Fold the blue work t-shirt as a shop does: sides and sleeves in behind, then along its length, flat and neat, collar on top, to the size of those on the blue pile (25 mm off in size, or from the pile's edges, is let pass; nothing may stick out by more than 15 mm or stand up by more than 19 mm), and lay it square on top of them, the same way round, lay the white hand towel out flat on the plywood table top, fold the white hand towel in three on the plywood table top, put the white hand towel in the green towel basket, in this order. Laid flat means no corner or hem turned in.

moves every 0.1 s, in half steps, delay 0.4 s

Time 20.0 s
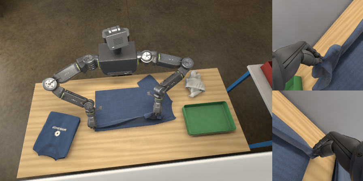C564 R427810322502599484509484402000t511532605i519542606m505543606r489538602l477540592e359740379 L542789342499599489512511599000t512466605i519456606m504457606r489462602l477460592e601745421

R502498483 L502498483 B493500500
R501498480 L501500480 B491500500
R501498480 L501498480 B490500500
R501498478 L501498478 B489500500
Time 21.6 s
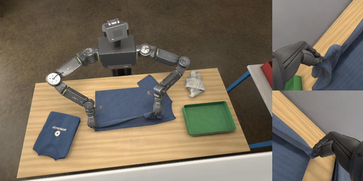C564 R427810323502599484509484402000t511532605i519542606m505543606r489538602l477540592e365739389 L542789343499599490512510599000t512466605i519456606m504457606r489462602l477460592e596748428

R503498461 L504498459e488498471 B483500500
R504498459 L504498459 B482500500
R502498458 L504498459 B482500500
R504498459 L503498461 B483500500
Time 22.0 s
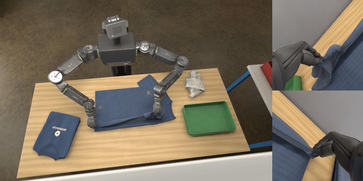C564 R427810323502599484509484402000t511532605i519542606m505543606r489538602l477540592e367738393 L542789343499599490512510599000t512466605i519456606m504457606r489462602l477460592e593749430

R504498459 L503498461 B484500500
R505498460 L504498459 B484500500
R503498461 L504498459 B483500500
R504496463 L504498463 B484500500
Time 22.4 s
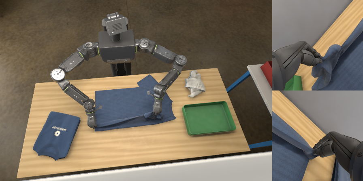C564 R426810323502599484509484402000t511532605i519542606m505543606r489538602l477540592e371738397 L542789343499599490512510599000t512466605i519456606m504457606r489462602l477460592e590749432

R503496465 L503496465 B485500500
R503498465 L503498465 B485500500
R503500465 L503500465 B485500500
R502500467 L503498470 B486500500
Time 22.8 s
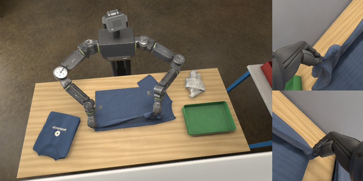C564 R427810323502599484509484402000t511532605i519542606m505543606r489538602l477540592e374738401 L542789343499599490512510599000t512466605i519456606m504457606r489462602l477460592e587749435

R502498471 L502498471 B488500500
R502498471e527500483 L502498471 B489500500
R502498474e526500485 L502498474 B489500500
R501498476e526500485 L501498476 B490500500
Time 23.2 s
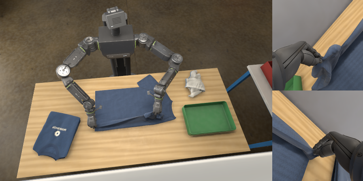C564 R427810323502599484509484402000t511532605i519542606m505543606r489538602l477540592e378739405 L542789343499599490512510599000t512466605i519456606m504457606r489462602l477460592e583750437

R501496480e523504487 L501498480 B491500500
R500498482e522504489 L500498482 B492500500
R502500483 L502498483 B493500500
R500498487 L501498485 B494500500
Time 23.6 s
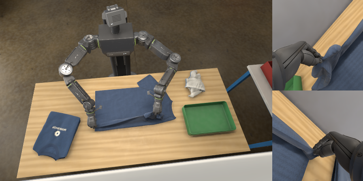C564 R426810323502599484509484402000t511532605i519542606m505543606r489538602l477540592e381739408 L542789343499599490512510599000t512466605i519456606m504457606r489462602l477460592e580750438

R501498489499500502500 L501498489 B495500500
R499498493 L502498492 B496500499
R500498496 B497500500
L499498497
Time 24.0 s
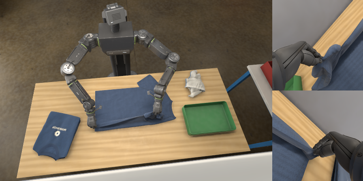C564 R427810323502599484509484402000t511532605i519542606m505543606r489538602l477540592e384739409 L542789343499599489512511599000t512466605i519456606m504457606r489462602l477460592e578750439

hold
hold
hold
hold
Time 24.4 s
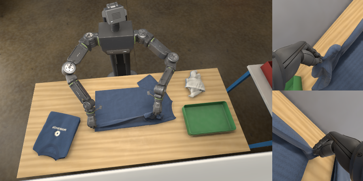C564 R426810323501599484509484402000t511532605i519542606m505543606r489538602l477540592e385739410 L542789343499599489512511599000t512466605i519456606m504457606r489462602l477460592e577750439

hold
hold
hold
L499500506
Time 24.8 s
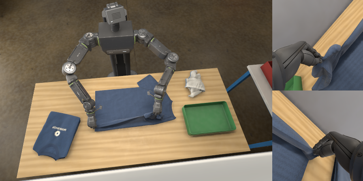C564 R427810322501599484509484402000t511532605i519542606m505543606r489538602l477540592e385739410 L542789343499599489512511599000t512466605i519456606m504457606r489462602l477460592e577750439

R502502510498500499500 L498506521
R503506515 L497516539497498501500
R502510522496500500500 L497524553497496501500
R500510525496500500500 L494530558497494501500
R499512527496500500500 L494534558497494501500
R498514526 L494538558497494501500
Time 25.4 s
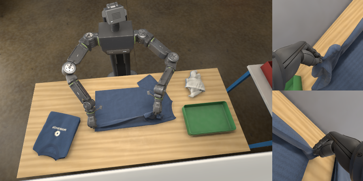C564 R427811323502599483509483402000t511532605i519542606m505543606r489538602l477540592e384740410 L542790345499599489512511599000t512466605i519456606m504457606r489462602l477460592e579751441

R497518523496500498500 L494542554
R497518523496500498500 L494544549498496499500
R498518521496500500500 L496548546498494499500
R499518520496500500500 L495550543
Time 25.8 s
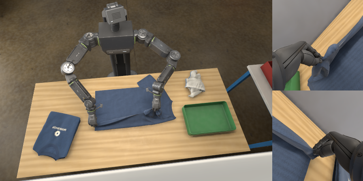C564 R427813327501598481509481402000t511532605i519542606m505543606r489538602l477540592e381741412 L541796354499599487508513599000t512466605i519456606m504457606r489462602l477460592e583753448

R498520517496500500500 L496552538497494501500
R498520517 L496552534
R499514511 L499538524
R499506506498500499500 L500520513500498500500
